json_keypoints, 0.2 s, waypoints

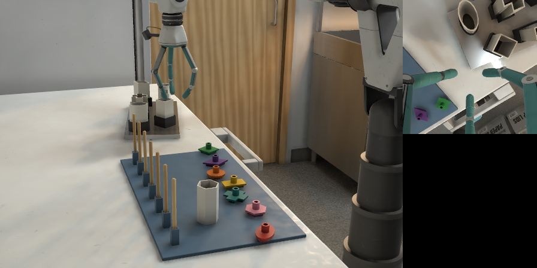R 443 -421 1003, -1 0 -100, -93 -36 1, 52, tips 0 -32 199, 28 16 200, -28 16 199. Base. Camera 903 1022 1425, -33 -88 -34, -94 35 0
{"arm": {"points": [444.1, -420.7, 1123.0, 476.6, -407.9, 1002.7, 409.7, -433.6, 1003.3], "thumb": [0.0, -32.1, 199.2], "index": [28.0, 16.2, 199.6], "middle": [-27.9, 16.3, 199.5]}, "base": [0.0, 0.0, 0.000]}

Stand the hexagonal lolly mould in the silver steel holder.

{"arm": {"points": [457.2, -346.8, 1123.6, 489.6, -333.0, 1003.4, 423.0, -359.7, 1003.8], "thumb": [0.0, -32.2, 199.2], "index": [28.0, 15.8, 199.7], "middle": [-28.0, 16.2, 199.6]}, "base": [0.1, 0.1, 0.000]}
